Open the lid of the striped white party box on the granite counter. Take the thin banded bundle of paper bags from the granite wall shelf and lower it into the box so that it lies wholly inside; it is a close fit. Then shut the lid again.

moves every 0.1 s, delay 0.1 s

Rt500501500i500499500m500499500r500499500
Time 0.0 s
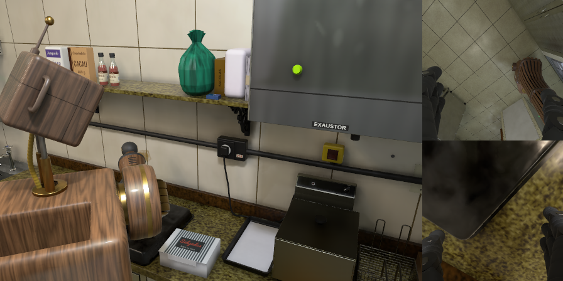C520 R403693594500600500406500467126t500425645i523574647m500574647r477574647e429662517 L227586460500600500594500533126t500576645i523426647m500426647r477426647e279551395

R507501499501506504500t500509500i500491500m500491500r500491500
R518504498503516510500t500512500i500488500m500488500r500488500
R529505496503524514500t500511499i500489499m500489499r500489499
R536504493502529516500t500508499i500490499m500490499r500490499 L503498499
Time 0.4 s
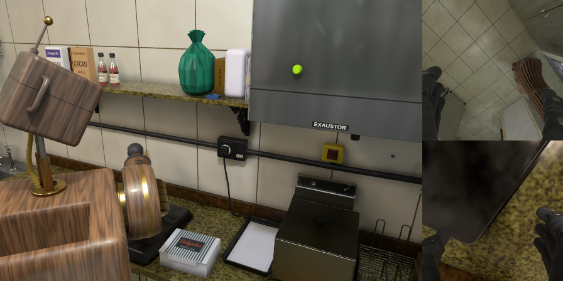C520 R407694593491600503402491483112t500434646i523563647m500563647r477563647e435666516 L227587460500600500594500533126t500576645i523426647m500426647r477426647e279551396

R540502489501531515500t500507500i500489500m500489500r500489500
R541500484499532514500t500506500i500488500m500488500r500488500
R540497478497533513500t500507500i500489500m500489500r500489500
R539495473494534511500t500507499i500495500m500495500r500495500
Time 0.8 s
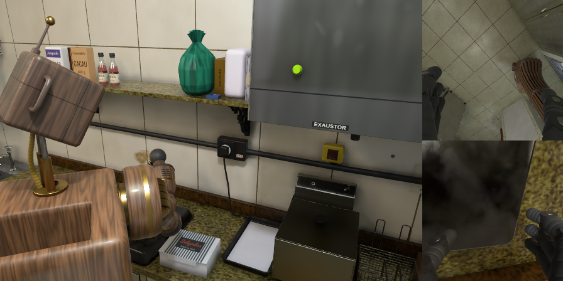C520 R423694589474596512407472523093t500441645i523552647m500552647r477552647e458677509 L228586460500600500594500533126t500576645i523426647m500426647r477426647e279551395

R538493468491534508500t500508499i500496500m500496500r500496500
R536492464490534505500t500509500
R533492460489534503500t500502500i500496500m500496500r500496500
R530492457488534501500t500512500i500491500m500491500r500491500
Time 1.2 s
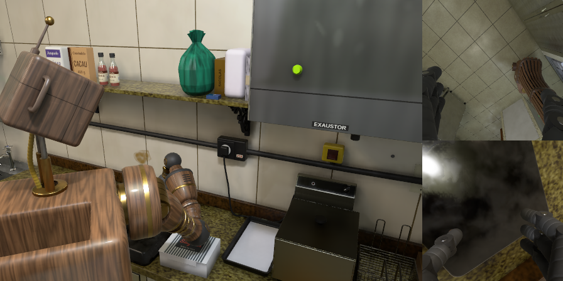C520 R441691573471594517440468574077t500450645i523545647m500545647r477545647e486680498 L227586460500600500594500533126t500576645i523426647m500426647r477426647e279551395

R526492454488534499500t500501500i500499500m500499500r500499500
R524492452488534497500t500511499i500496500m500496500r500496500
R522493451487534495500t500499500i500504500m500504500r500504500
R519494451487533494500
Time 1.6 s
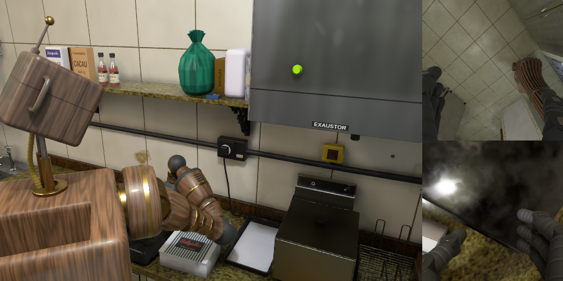C520 R453688552482597513485484598066t500457645i523540647m500540647r477540647e510671487 L227586460500600500594500533126t500576645i523426647m500426647r477426647e279551395

R518495450487533493500
R517495450487532491500
R515496452488531490500
R513497455488530490500
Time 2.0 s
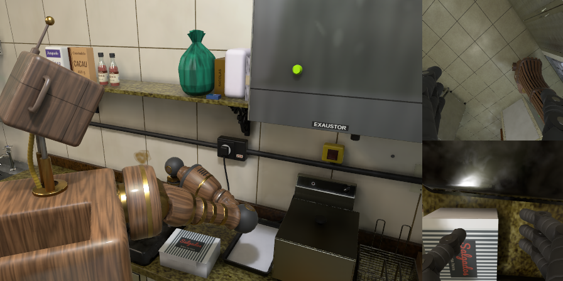C520 R461686530497600500533501594072t500455645i523544647m500544647r477544647e527653481 L228586460500600500594500533126t500576645i523426647m500426647r477426647e279551395

R512498459489527490500
R511500462490525489500
R510501467491522489500
R509500472493518491500
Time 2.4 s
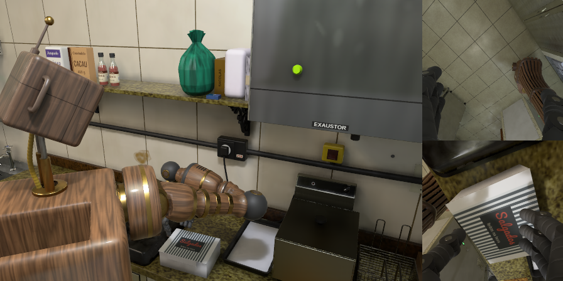C520 R466685511511598483568506573072t500454645i523544647m500544647r477544647e534639479 L227586460500600500594500533126t500576645i523426647m500426647r477426647e279551395

R506500481495512494500
R503500492498505497500
hold
hold
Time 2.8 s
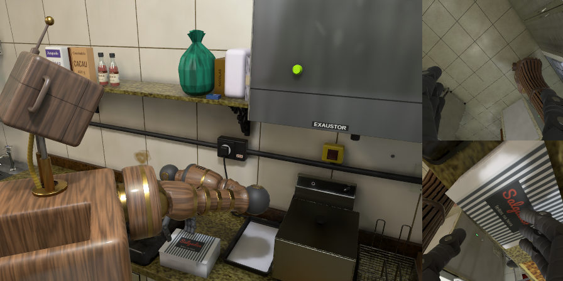C520 R468686504515596476578504562072t500454645i523544647m500544647r477544647e536633479 L227586460500600500594500533126t500576645i523426647m500426647r477426647e279551395

R501500499499501499500
R507501490497504496500
R513502481495506492500e506471503
R515503478494509489500e503479502
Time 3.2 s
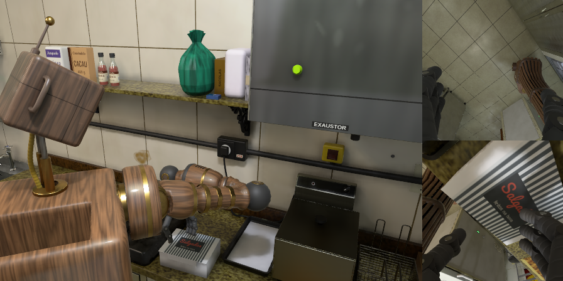C520 R471686501519594472581501559072t500454645i523544647m500544647r477544647e536630479 L227586460500600500594500533126t500576645i523426647m500426647r477426647e279551395

R513505479496511489500e501469506
R511508482498512490500e498452514
R508510486500513491500e494455517
R505511489502513492500e494475513
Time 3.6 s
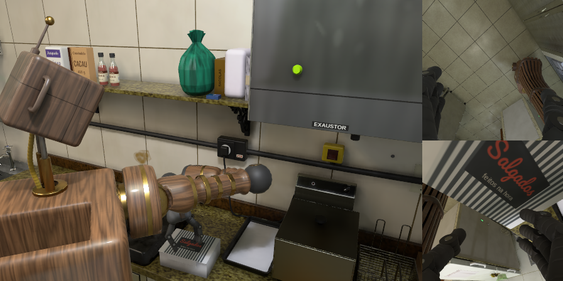C520 R476689493528589464589490545072t500454645i523544647m500544647r477544647e536615482 L228586460500600500594500533126t500576645i523426647m500426647r477426647e279551395

R504512491503513492500e498496502
R505513492504514493500e501510499
R505513493504514493500
R505512494505513493500e500503499
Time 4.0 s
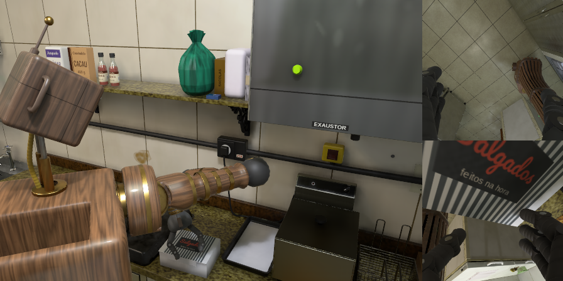C520 R478694489531587462594477524072t500454645i523544647m500544647r477544647e535611484 L227586460500600500594500533126t500576645i523426647m500426647r477426647e279551395

R505510496505512493500e500503500
R505507498506511493500 L499500500
R506504501506509492500e499497501
R506501504505505495500
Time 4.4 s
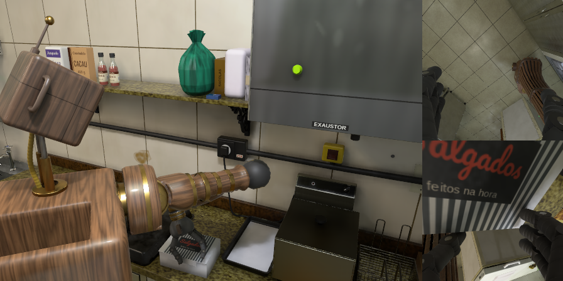C520 R481699487533587463594466505072t500454645i523544647m500544647r477544647e536612484 L227586460500600500594500533126t500576645i523426647m500426647r477426647e279551395

R504500509505500497500e499496501
R504500512505498499500e498493503
R504500514505497499500e499496500
R503500517505498500500
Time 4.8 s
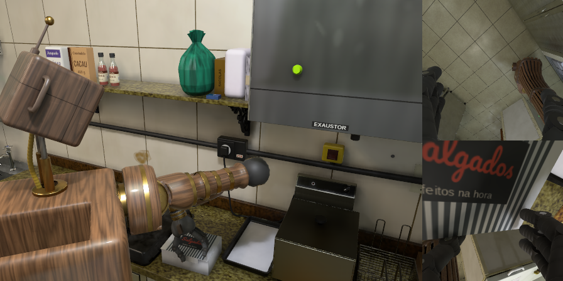C520 R483699491537588469592462501072t500454645i523544647m500544647r477544647e535611485 L227586460500600500594500533126t500576645i523426647m500426647r477426647e279551395

R504500518505498500500
R506501519505497499500e499495501
R507501521506496499500
R507501523506496499500
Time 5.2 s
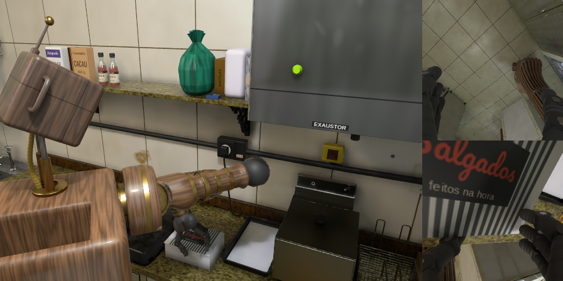C520 R485699500539590478592461503072t500454645i523544647m500544647r477544647e535611485 L227586460500600500594500533126t500576645i523426647m500426647r477426647e279551395

R507500524506495499500
R508500525507494498500
R508500526507493498500
R509499527507493498500
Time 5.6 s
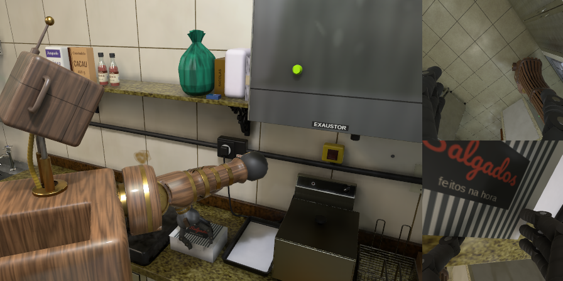C520 R488699511542590491591459506072t500454645i523544647m500544647r477544647e534606487 L227586460500600500594500533126t500576645i523426647m500426647r477426647e279551395

R509499527507493498500
R509499526507493498500
R509498525507493497500
R508498523506494497500
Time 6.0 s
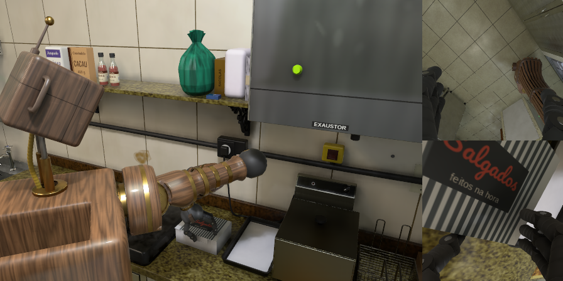C520 R492699524545589504589455512072t500454645i523544647m500544647r477544647e533604488 L227586460500600500594500533126t500576645i523426647m500426647r477426647e279551395

R507499522506495497500
R506499521506495497500
R506498520505494497500
R506497519505494497500
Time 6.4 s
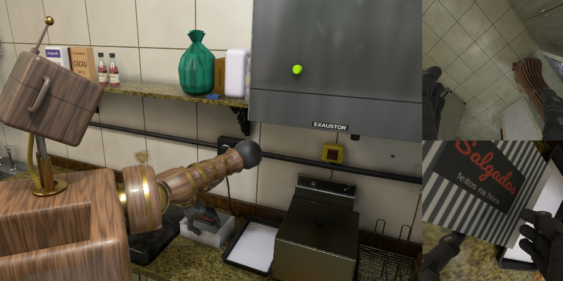C520 R495698533548587514586450514072t500454645i523544647m500544647r477544647e529598492 L227586460500600500594500533126t500576645i523426647m500426647r477426647e279551395

R505497516505493497500
R502497511504491495500
R499497506502489494500
R495497499500489494500
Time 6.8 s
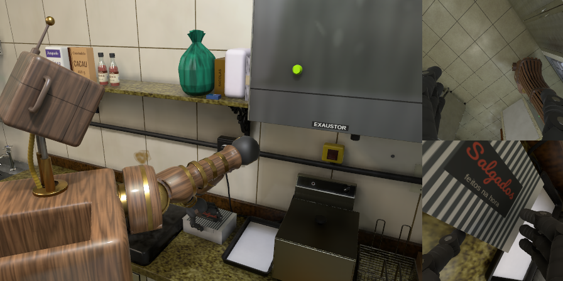C520 R497697540551582527579443522072t500454645i523544647m500544647r477544647e527596495 L228586460500600500594500533126t500576645i523426647m500426647r477426647e279551395

R494498494499491496500
R496498494499495498500
hold
R501500499
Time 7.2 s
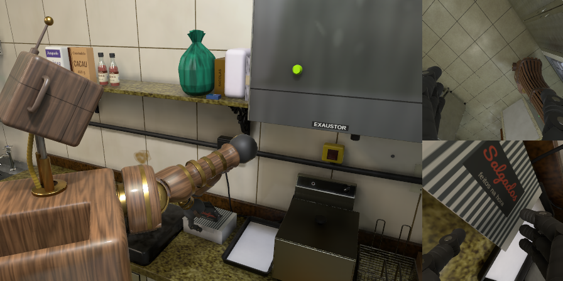C520 R495696539552579532574440531072t500454645i523544647m500544647r477544647e526595496 L227586460500600500594500533126t500576645i523426647m500426647r477426647e279551395

hold
R500502500500500499500
R503509502501498498500
R505516504502496497500
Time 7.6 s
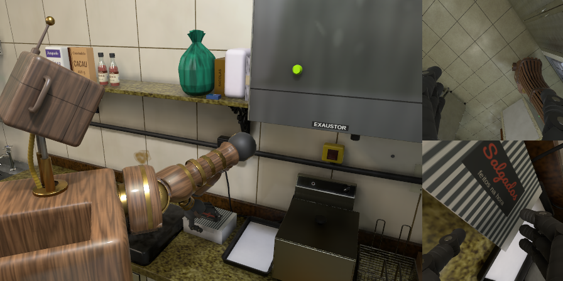C520 R495697539552579533573439531072t500454645i523544647m500544647r477544647e524593498 L228586460500600500594500533126t500576645i523426647m500426647r477426647e279551395

R505517505502495497500
R502513506501495498500
R499504506501498499500
R496495506502500499500
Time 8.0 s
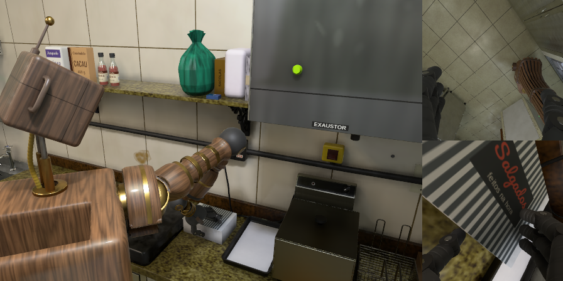C520 R497704542553576538568435534072t500454645i523544647m500544647r477544647e517592505 L227586460500600500594500533126t500576645i523426647m500426647r477426647e279551395

R495488504502501499500
R494484503501502499500
R494480503501502499500
R495476503501503499500
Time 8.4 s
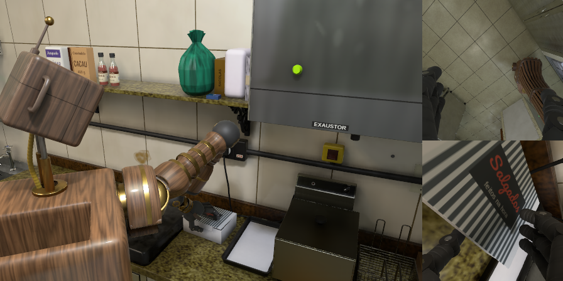C520 R494698544555574539568433531072t500454645i523544647m500544647r477544647e512586509 L227586460500600500594500533126t500576645i523426647m500426647r477426647e279551395

R496477502502503500500
R497480502502503500500
R500487502501503499500
R502494503
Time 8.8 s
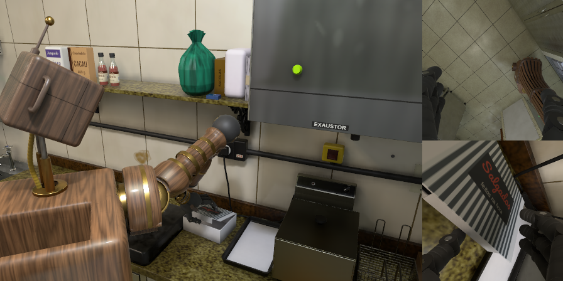C520 R493689545557573538569432527072t500454645i523544647m500544647r477544647e512580506 L227586460500600500594500533126t500576645i523426647m500426647r477426647e279551395

R503502504500501499500
R504507504501501500500
R504502504502501500500
R504493504502502499500
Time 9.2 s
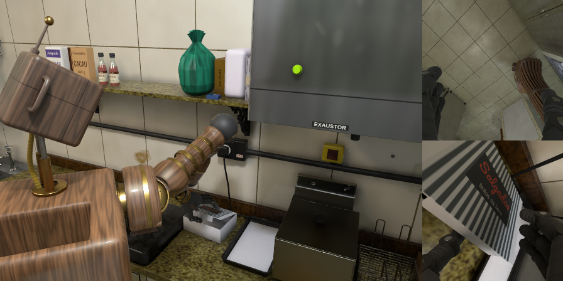C520 R494690546558572538569432525072t500454645i523544647m500544647r477544647e510580507 L227586460500600500594500533126t500576645i523426647m500426647r477426647e279551395

R502484504502503499500
R501477505503504499500
R501471507504505498500
R503466510505505497500
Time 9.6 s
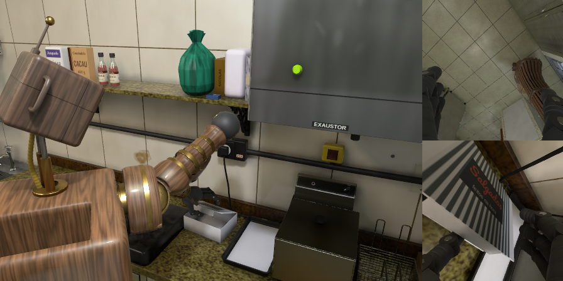C520 R495683548561570537569430520072t500454645i523544647m500544647r477544647e511577505 L228586460500600500594500533126t500576645i523426647m500426647r477426647e279551395

R506465514505506497500
R509466517506506498500
R512468521507506497500
R514473523507506497500
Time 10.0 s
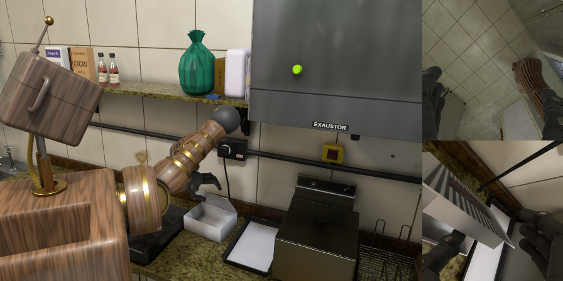C520 R498666555567564538567426506072t500454645i523544647m500544647r477544647e511570500 L227586460500600500594500533126t500576645i523426647m500426647r477426647e279551395

R516477527507505497500
R517480529507505497500
R517486528507504498500
R517493527507503498500
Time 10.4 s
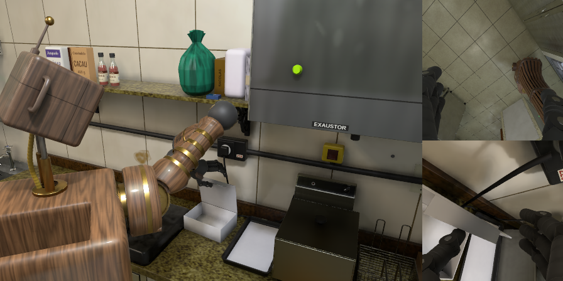C520 R505656568573557538564423493072t500454645i523544647m500544647r477544647e508567499 L227586460500600500594500533126t500576645i523426647m500426647r477426647e279551395

R517497524506503498500
R513499518504502498500
R500499501501501499500
R488497484498500500500
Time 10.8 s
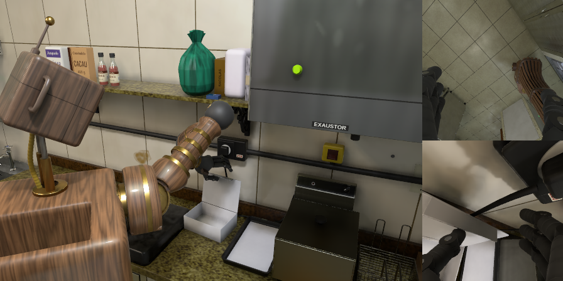C520 R511655577576552539562423485072t500454645i523544647m500544647r477544647e506567503 L228586460500600500594500533126t500576645i523426647m500426647r477426647e279551395

R483493476497499501500
R484493476497499502500
R491496486
R498499496
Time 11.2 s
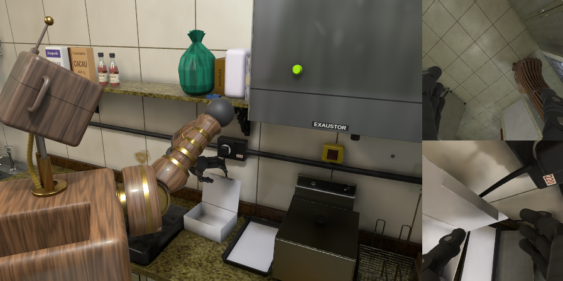C520 R505653567574555538563423488072t500454645i523544647m500544647r477544647e506564500 L227586460500600500594500533126t500576645i523426647m500426647r477426647e279551395

hold
hold
hold
hold
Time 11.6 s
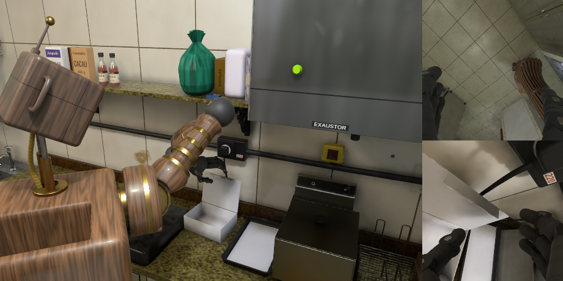C520 R505653568574556537563423489072t500454645i523544647m500544647r477544647e506564499 L227586460500600500594500533126t500576645i523426647m500426647r477426647e279551395

R499498498
hold
hold
hold
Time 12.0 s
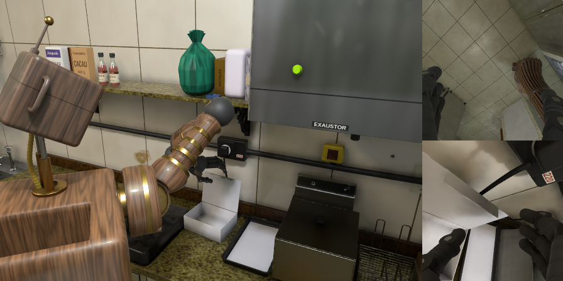C520 R504653567574555537563423488072t500454645i523544647m500544647r477544647e506564499 L227586460500600500594500533126t500576645i523426647m500426647r477426647e279551395

R502495493502499502500t500504500i500496500m500496500r500496500
R503489486505497505500t500512500i500488500m500488500r500488500
R501482481507497506500
R496473478508500506500t500506499i500497500m500497500r500497500
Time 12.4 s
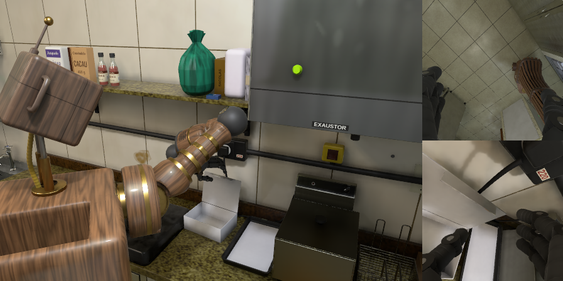C520 R504650564570557542567427487060t500460645i523537647m500537647r477537647e517570493 L227587460500600500594500533126t500576645i523426647m500426647r477426647e279551396

R491467477507501506500t500502500i500498500m500498500r500498500
R488463478506501506500t500505499i500497500m500497500r500497500
R487459479506501506500t500516497i500491499m500491499r500491499
R488457480506501505500t500501500i500499500m500499500r500499500
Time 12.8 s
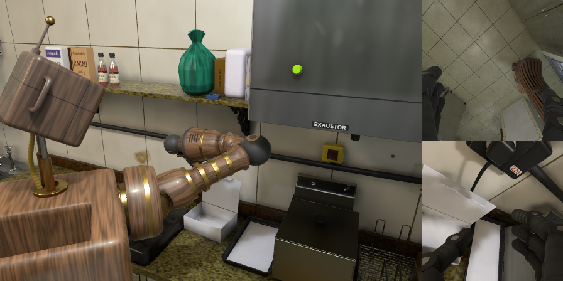C520 R501637555565559547574435480052t500464645i523534647m500534647r477534647e533589480 L228586459500600500594500533126t500576645i523426647m500426647r477426647e279551395

R492456479506500505500t500498501i500501500m500501500r500501500
R495454477506499506500
R496454477507499506500
R499453479508499505500
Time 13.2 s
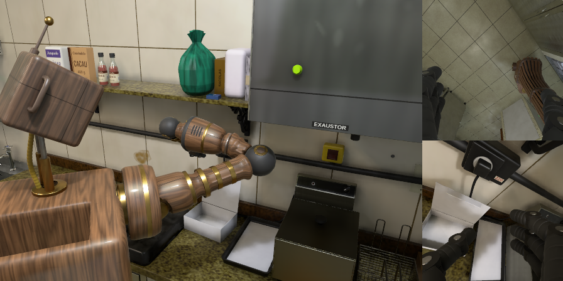C520 R496615545558561554580446475047t500467645i523532646m500532646r477532646e537596475 L227586460500600500594500533126t500576645i523426647m500426647r477426647e279551396

R499451479509498504500
R501448479512496503500
R504446478515496502500
R508444481517496500500
